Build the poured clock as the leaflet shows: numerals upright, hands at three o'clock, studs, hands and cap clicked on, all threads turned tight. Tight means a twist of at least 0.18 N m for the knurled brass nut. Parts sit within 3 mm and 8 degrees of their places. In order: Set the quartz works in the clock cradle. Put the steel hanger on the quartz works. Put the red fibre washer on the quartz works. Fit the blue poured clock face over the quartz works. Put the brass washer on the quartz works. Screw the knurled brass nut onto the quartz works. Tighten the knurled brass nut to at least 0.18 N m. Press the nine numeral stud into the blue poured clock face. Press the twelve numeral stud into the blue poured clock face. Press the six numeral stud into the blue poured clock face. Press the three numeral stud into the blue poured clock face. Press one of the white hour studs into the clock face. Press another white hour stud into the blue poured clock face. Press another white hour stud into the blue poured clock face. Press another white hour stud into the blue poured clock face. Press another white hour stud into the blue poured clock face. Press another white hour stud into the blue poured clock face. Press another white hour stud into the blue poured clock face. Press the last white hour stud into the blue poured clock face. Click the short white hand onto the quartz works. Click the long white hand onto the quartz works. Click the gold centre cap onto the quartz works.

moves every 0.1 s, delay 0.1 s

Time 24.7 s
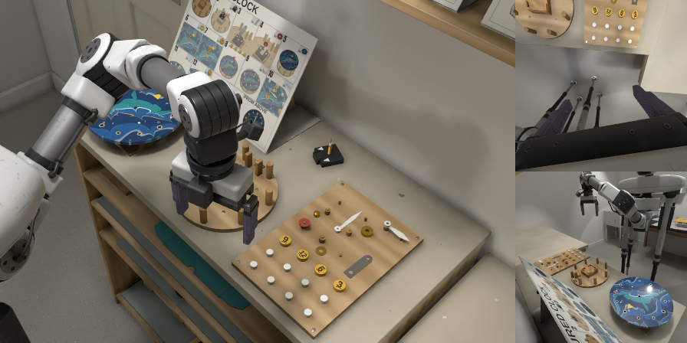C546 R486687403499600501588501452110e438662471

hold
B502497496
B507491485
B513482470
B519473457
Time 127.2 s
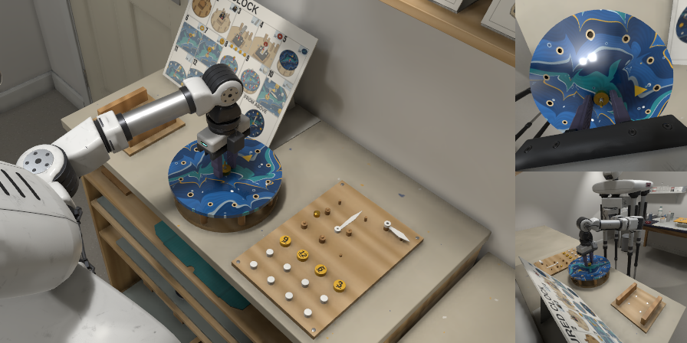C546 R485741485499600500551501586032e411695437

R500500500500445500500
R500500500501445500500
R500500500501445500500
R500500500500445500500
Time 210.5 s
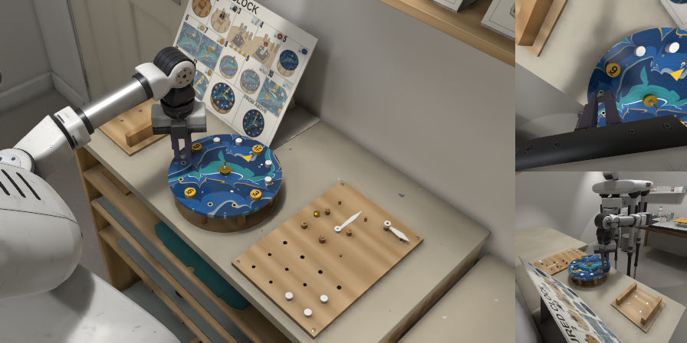C546 R462736492499600499599501510013e399693430

hold
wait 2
R501505499
R501510499
R500511499
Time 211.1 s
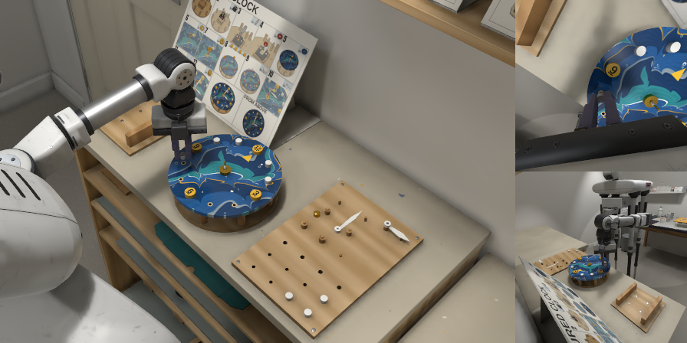C546 R462739492499600499599501510013e398694430

R500510500
R500510500
R500511500
R500510500
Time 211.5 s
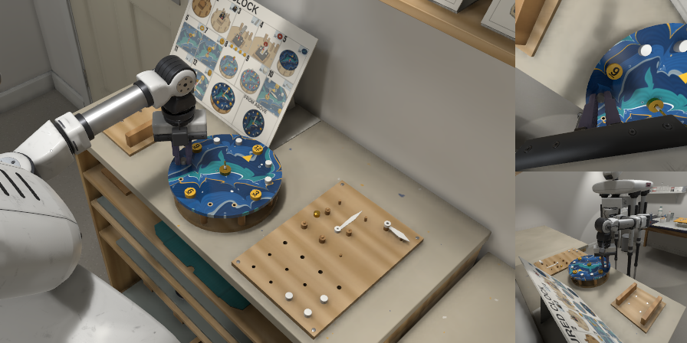C546 R462741491499600499599501510013e398695430

hold
R501504500
R501499500
hold
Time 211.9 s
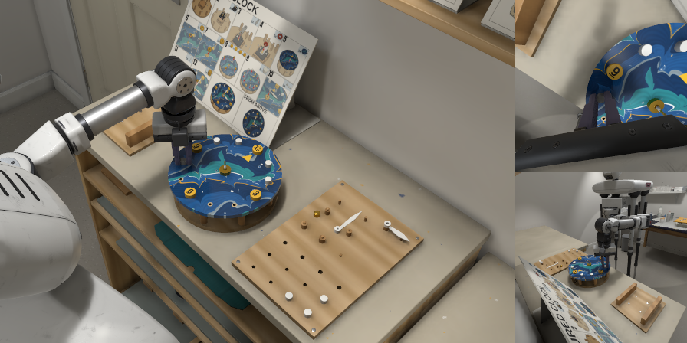C546 R462741491499600499599501510013e398695430

R501498500
hold
hold
R500499500
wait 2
R500500500
R500500500501500499512
hold
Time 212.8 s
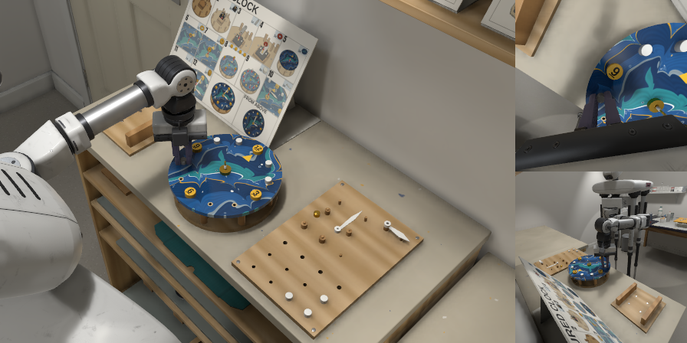C546 R462741491500600499599500510013e398695430

R501500500500500500500
hold
hold
hold
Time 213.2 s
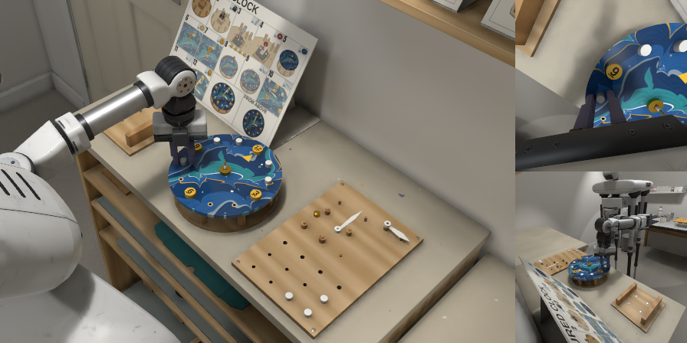C546 R462741492500600499599501510025e398695430

R499499500
R499491500
R502483497
R514486482
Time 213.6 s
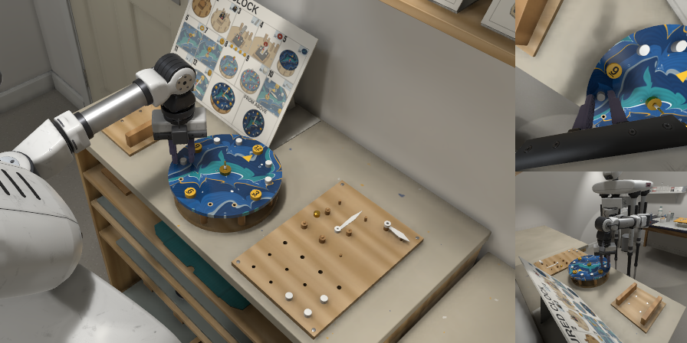C546 R463737490500600499599500510025e398693430

R526495465
R534501454e500501500
R537502450e502504502
R538503448e506501504
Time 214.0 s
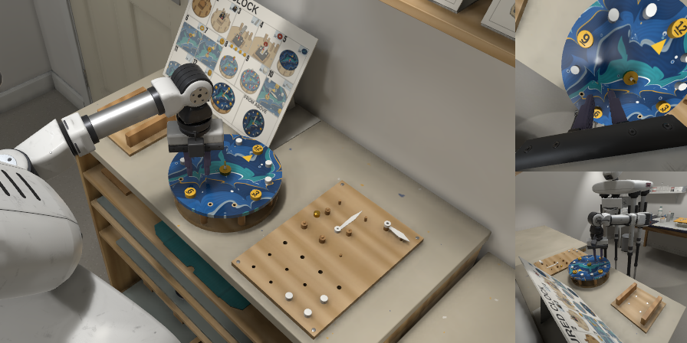C546 R475737473499600500599501510025e398693430

R538505447
R539506447500500499500
R539508448
R539510448
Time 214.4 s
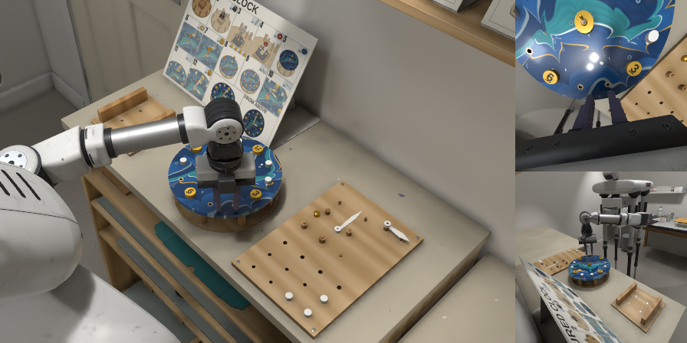C546 R491739451500600501599500510025e404692433

R538512448
R537514448
R537515449
R536514451
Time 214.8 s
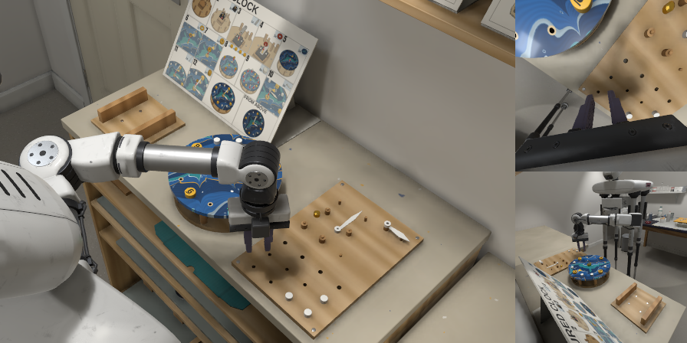C546 R507745429500600501599500510025e418691439

R533513455
R524510466
R515506479
R507503490
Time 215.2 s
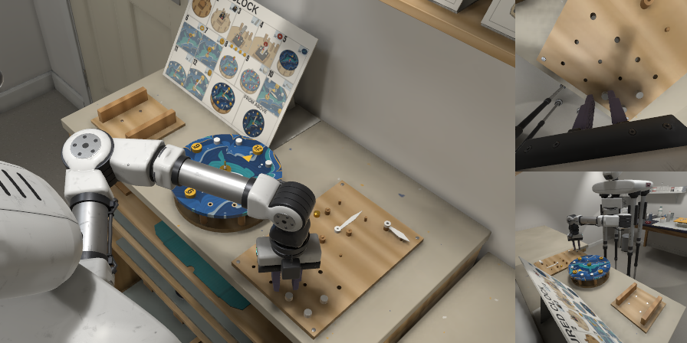C546 R518749414500600501599500510025e432691442

hold
R501500500
hold
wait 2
R500506501
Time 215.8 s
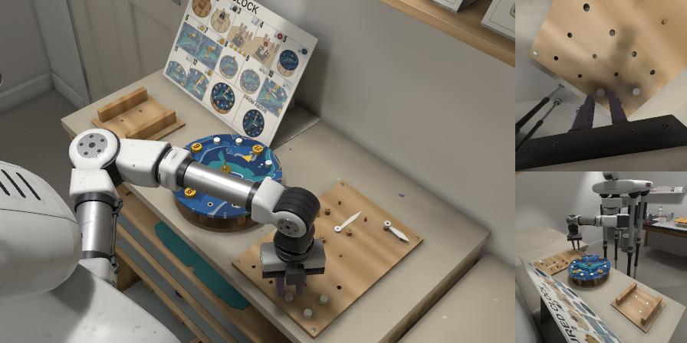C546 R519750414500600500599500510025e433691442

R500513501
R500513500499501501500
R500510500499500501481
R500505500500500500500
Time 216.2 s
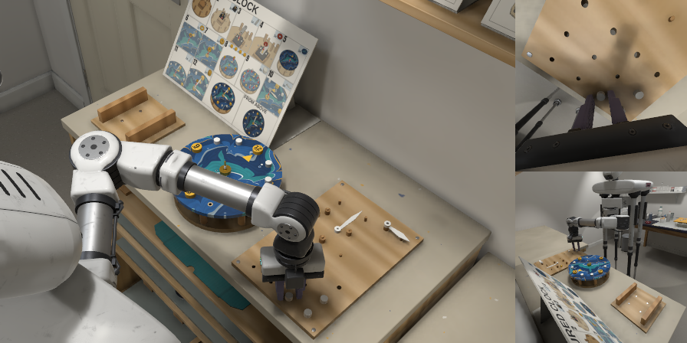C546 R519754414499600499600501510025e434693442

hold
hold
hold
hold
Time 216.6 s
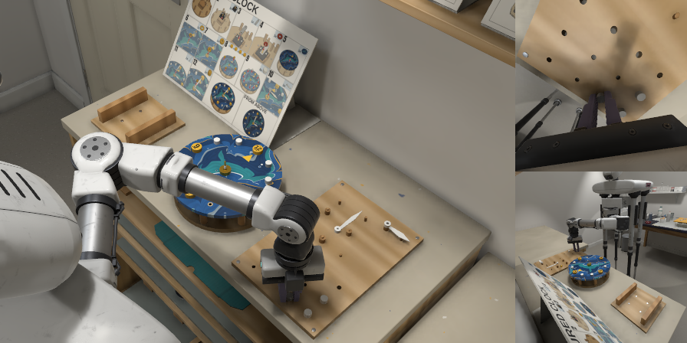C546 R519755414500600500600500510013e434694442

R500498500
R500490500
R498482504
R489481519
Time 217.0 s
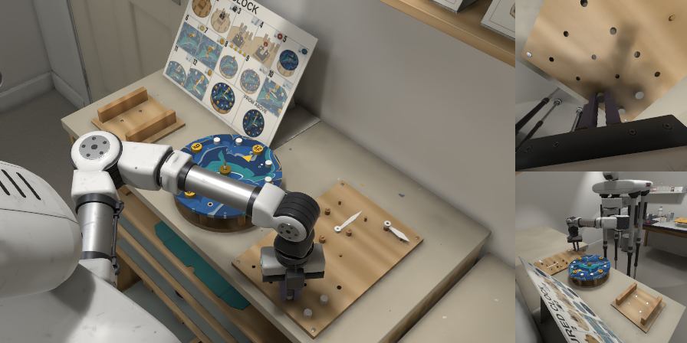C546 R518751414500600500600500510013e433692442

R479484536
R472484548
R469483553
R468483554
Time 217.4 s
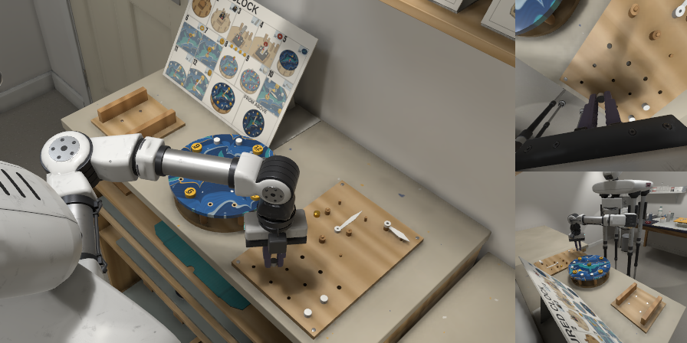C546 R508743433500600499600500510013e418691439

R468484554
R469486553
R472490549500500500500
R479494536
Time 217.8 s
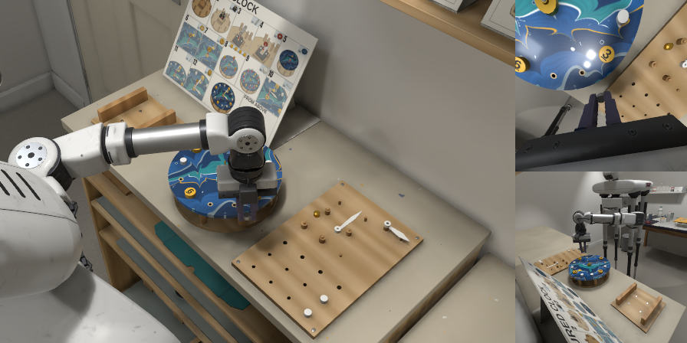C546 R495737455500600499600500510013e408691435

R487497523
R494499511
R498500504
hold
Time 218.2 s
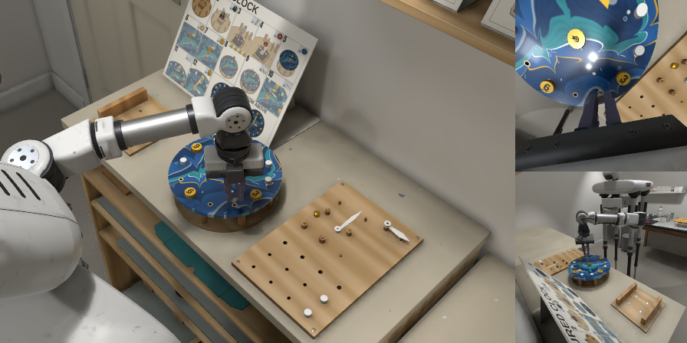C546 R491737461500600499600500510013e406691434

hold
R500505498500500501500
R500510498
R500511499501500501500
R500509500
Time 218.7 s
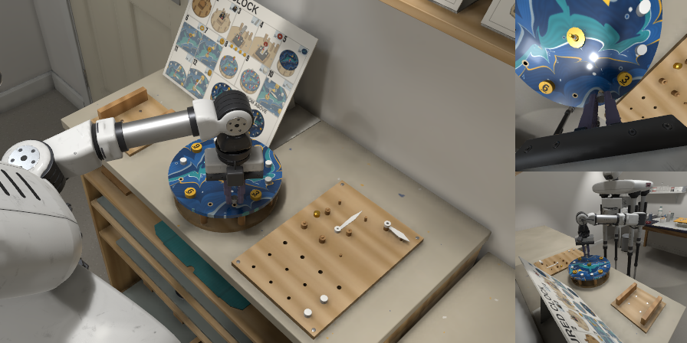C546 R491739461499600499600501510013e406692434

R500510500
R500511499
R500509499
R500508499499500500500
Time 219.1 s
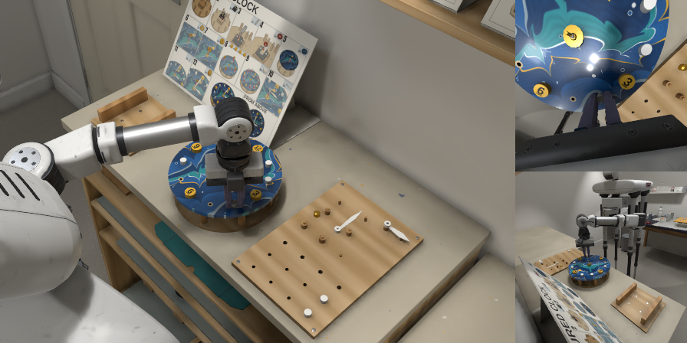C546 R491741461499600501600501510013e406693434

R500504499
R500499499
R500498499
hold
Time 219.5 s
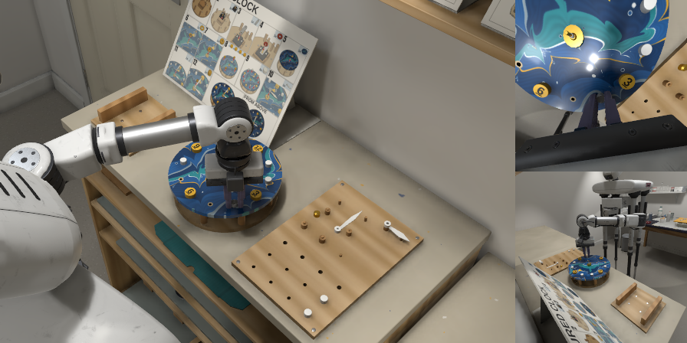C546 R491741461499600500600501510013e406693434

hold
R500498499500500500512
hold
hold
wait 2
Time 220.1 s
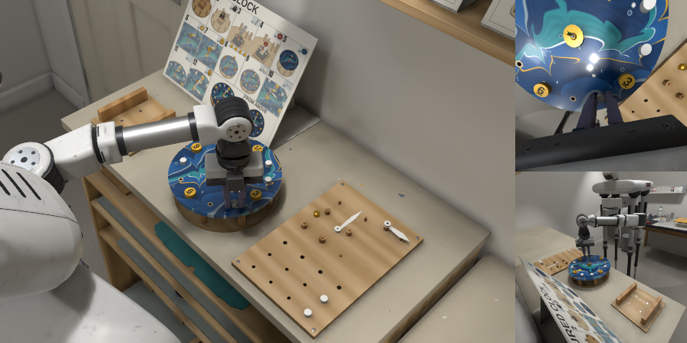C546 R491741461499600500600501510025e406692434

hold
R500495501
R500486501
R508485492
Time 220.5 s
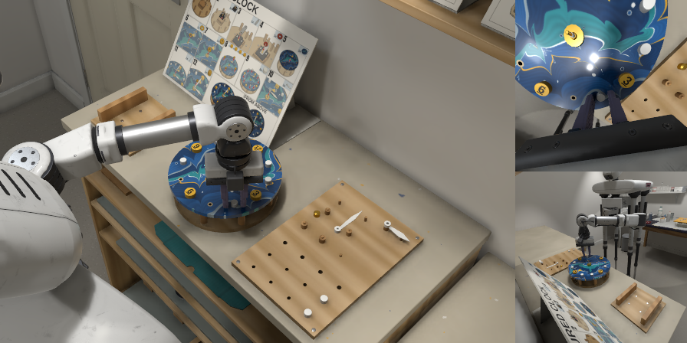C546 R491738461499600500600501510025e406691434

R522495476
R534505464
R540510458
R541512455
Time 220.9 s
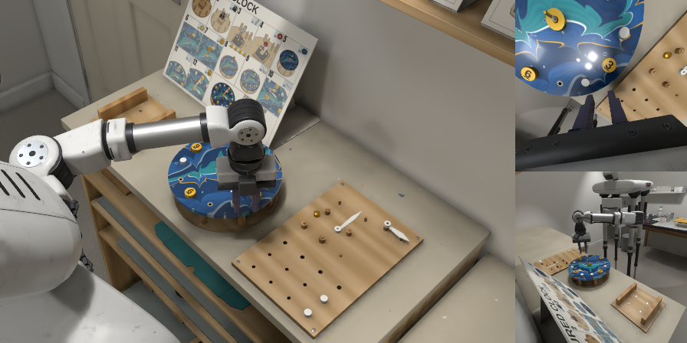C546 R501738450499600500600501510025e415689437

R541513455499500499500
R542514455
R542514455
R540513456
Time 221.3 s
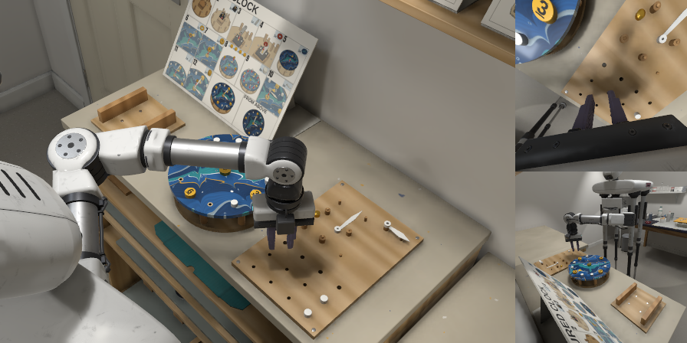C546 R519744430499600500600501510025e433689442

R538512459
R532510466
R522507476
R511504487
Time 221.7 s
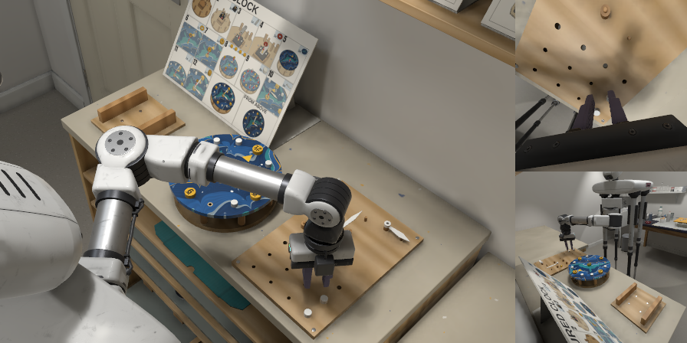C546 R534749415499600500600501510025e450690442

R504501495
hold
hold
R500508501
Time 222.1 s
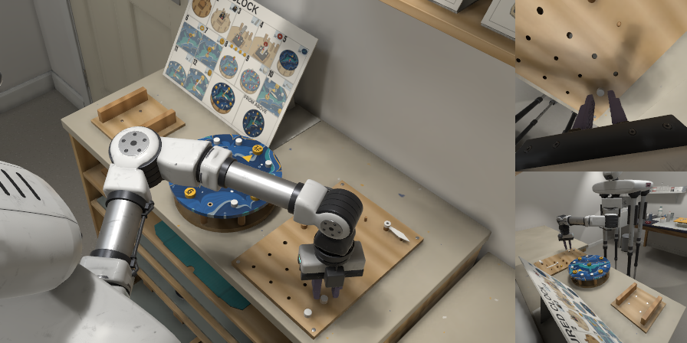C546 R536749412499600500600501510025e451690442

R500515501
R500514500
R500509500501500500481
R500505500
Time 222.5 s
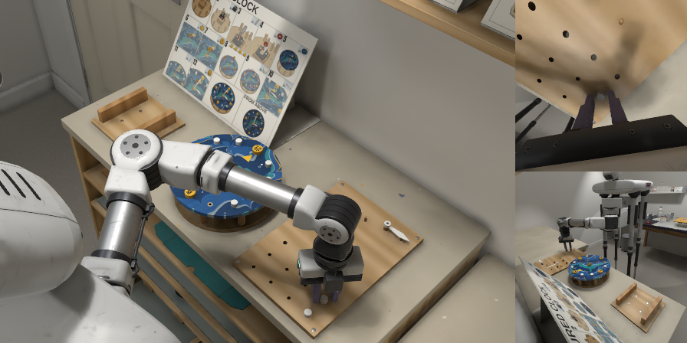C546 R536754413499600500600501510025e451692443

hold
hold
hold
hold
